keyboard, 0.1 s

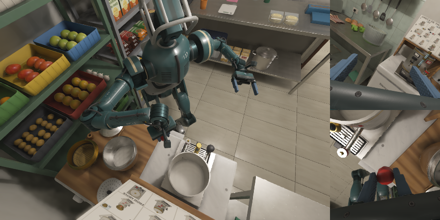R -44 640 259, 0 100 1, -87 0 -48, 34. L 413 655 520, -3 7 -100, -97 -25 1, 110. Base. Camera 863, -5 84 53, 100 6 0

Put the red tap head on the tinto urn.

R> d21 w2 q7 x12
